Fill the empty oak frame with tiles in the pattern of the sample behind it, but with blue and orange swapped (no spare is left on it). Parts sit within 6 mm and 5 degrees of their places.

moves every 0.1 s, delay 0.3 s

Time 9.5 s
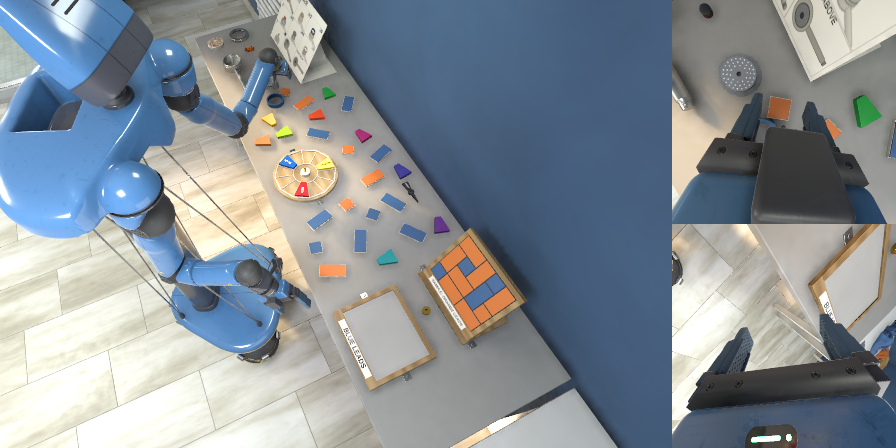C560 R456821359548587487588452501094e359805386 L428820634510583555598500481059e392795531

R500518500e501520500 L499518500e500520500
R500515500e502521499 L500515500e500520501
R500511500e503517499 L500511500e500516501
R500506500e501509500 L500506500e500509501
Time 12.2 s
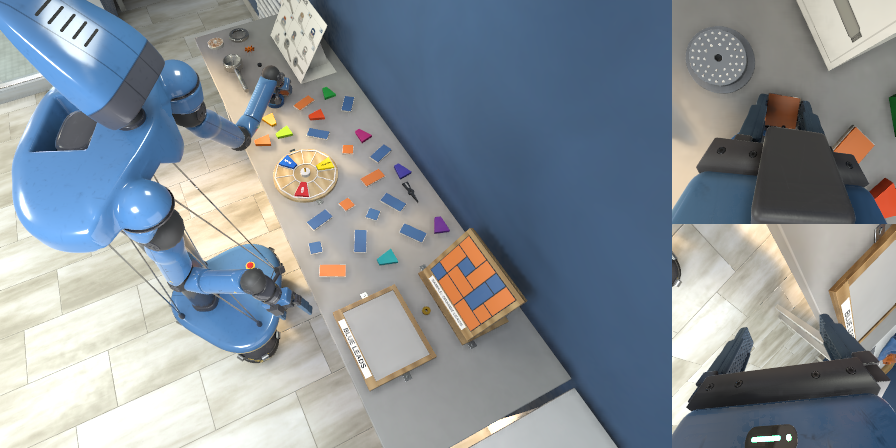C560 R456834359548587487588452501094e359819386 L428840634511583555598500480046e391809530

L503476491
L505479481500501500500
L508484471500502500500
L511489463500503500500
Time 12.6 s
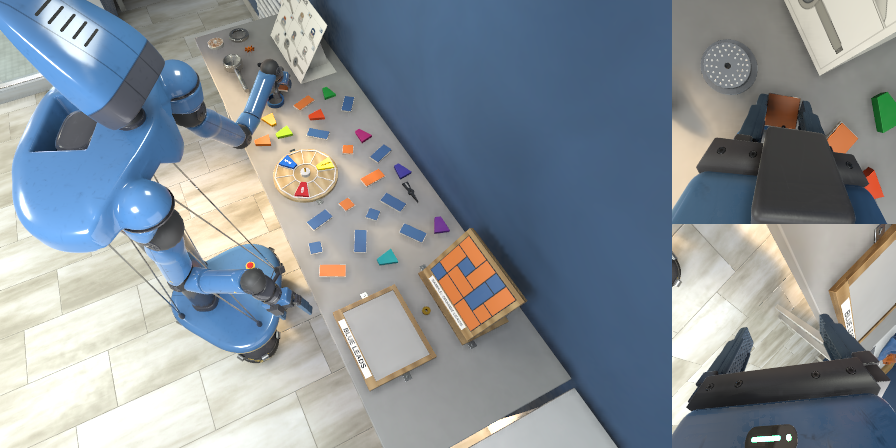C560 R456834359548587487588452501094e359819386 L428829633512583555598499480046e392808531

L513495456500506500500
L514498452499508500500
L515499449499511500500
L516500448500514500500
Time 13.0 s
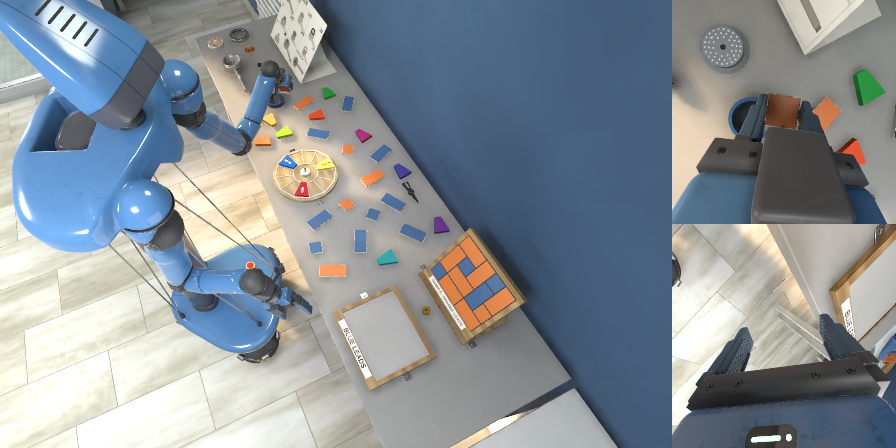C560 R456834359548587487588452501094e359819386 L433824617515583554597500475046e392813522

L517501448500515500500
L517501447500516500500
L516501447499516500500
L516500447499516500500
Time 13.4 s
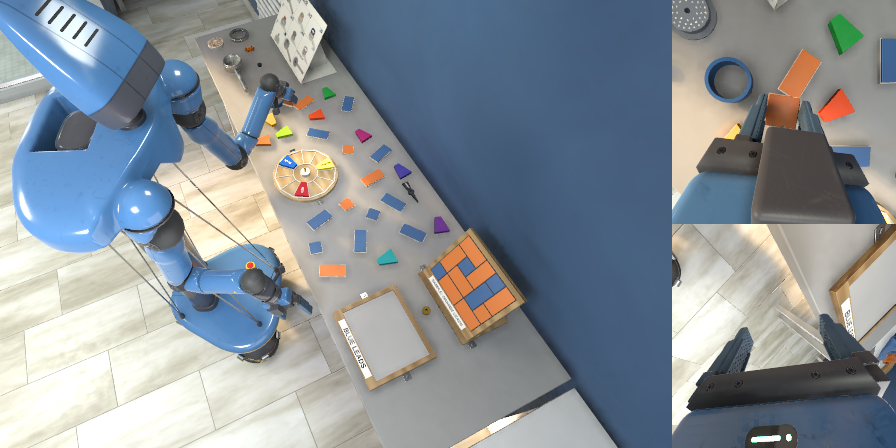C560 R456834359548587487588452501094e359819386 L439824595524583551590500457046e388818509

L517500447500516500500
L517501447500516500500
L516501447499516500500
L516501446499517500500
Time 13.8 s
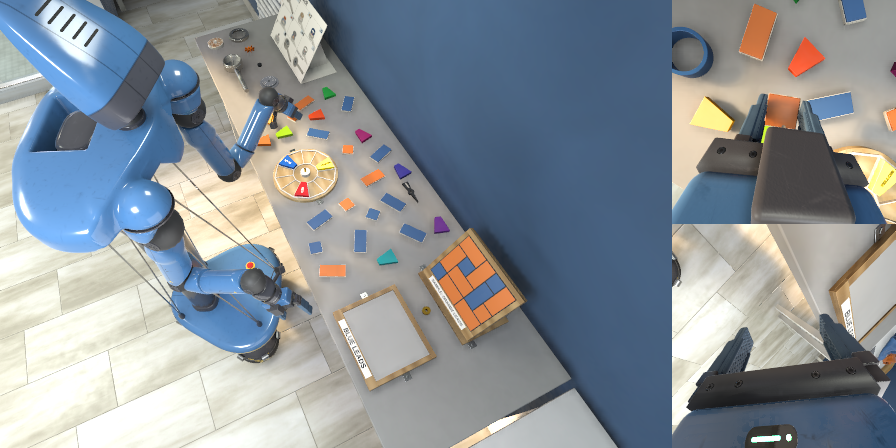C560 R456834359548587487588452501094e359819386 L446823571535583544578500437046e382820497

L516500446500517500500
L516500446500516500500
L516501446499516500500
L516501446499516500500
